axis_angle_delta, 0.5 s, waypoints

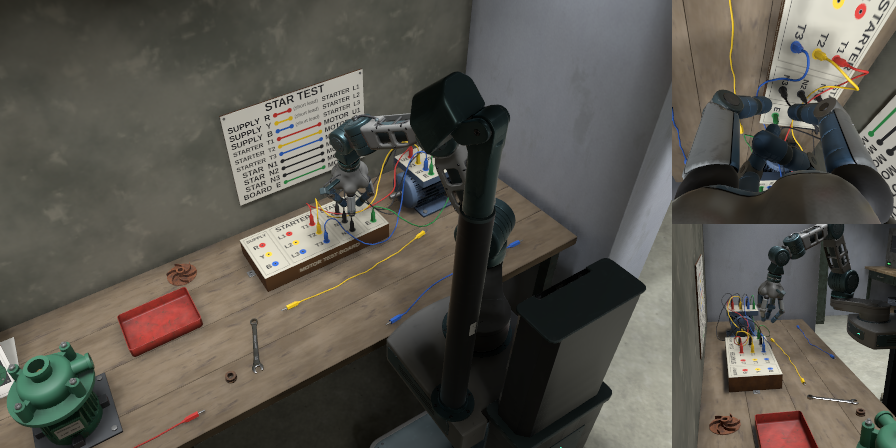R 581 28 948, 18 -10 -98, 86 -48 20, 0, tips 0 -35 157, 20 0 157, 0 -24 98, -20 0 158. Base. Camera -532 624 2006, 67 -32 -67, -49 -87 -7

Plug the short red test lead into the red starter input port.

position: -5.7 0.0 8.7; rotation: 0.47 0.88 0.00 11.7; thumb: 0.0 0.0 0.0; index: 0.0 0.0 0.0; middle: 0.0 0.0 0.0; ring: 0.0 0.0 0.0
base: 0.0 0.0 0.0
